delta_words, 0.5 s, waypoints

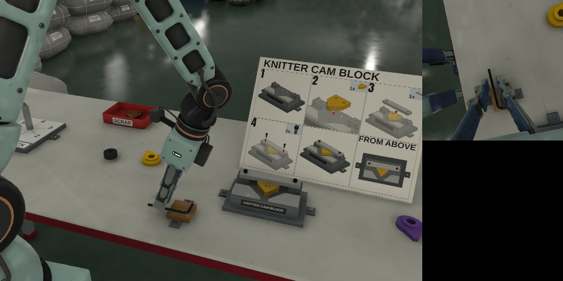R -88 485 631, -32 94 9, 29 1 96, 19. Base. Camera 530, 1 48 88, 100 -3 0

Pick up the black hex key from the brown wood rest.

R left 1 down 20 near 2 tipaway 0 B500500500
